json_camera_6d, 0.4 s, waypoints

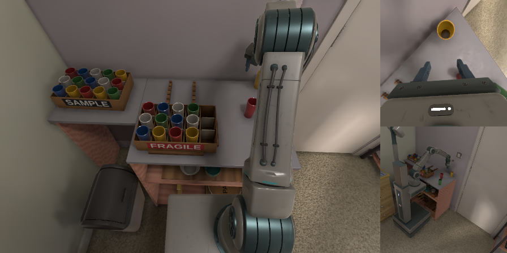R 293 -246 841, 11 46 88, 77 52 -37, 67. Base. Head 0 54. Camera 685, 0 -58 -81
{"arm": {"position": [0.293, -0.246, 0.841], "rotation": [0.629, -0.719, 0.295, 0.769, 0.522, -0.368], "gripper": 0.067}, "base": [0.000, 0.000, 0.000], "head": [0.000, 0.950]}

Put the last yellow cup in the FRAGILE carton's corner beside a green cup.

{"arm": {"position": [0.349, -0.287, 0.879], "rotation": [0.613, -0.742, 0.273, 0.780, 0.513, -0.357], "gripper": 0.067}, "base": [0.000, 0.000, 0.000], "head": [0.000, 0.950]}
